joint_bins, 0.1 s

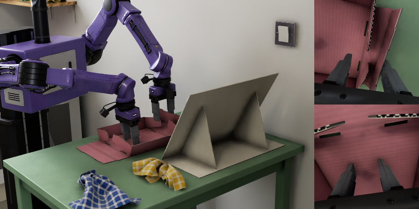R joints 102 22 70 98 -59 -78 23, 477 -5 24, 3 12 -99, -95 32 1, 46. L joints 143 -5 13 95 7 -56 16, 527 142 80, 1 3 -100, 32 95 3, 60. Torso joints 661. Base. Camera 1569 -1429 685, -54 79 -28, 83 56 -3

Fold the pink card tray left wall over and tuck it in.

134 128 129 126 139 117 128 180 126 132 125 124 128 124 125 162 129 128 128 128
